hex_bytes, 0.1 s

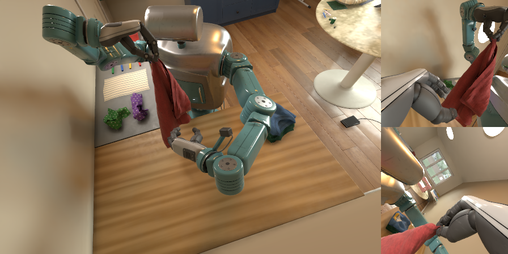R -139 309 452, 53 84 -11, 81 -47 35, 0, tips 14 38 124, 21 50 125, 4 45 124. L -71 495 311, -3 50 87, 100 3 2, 37, tips 15 -21 124, 21 -73 126, 4 -73 125. Base. Camera 818, -10 83 55, 99 12 0

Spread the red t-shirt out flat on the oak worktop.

82E8218047E78267AFFFF80080080080080080080080080081B78B82E7687E28329C6800800800800800800800800800800800800
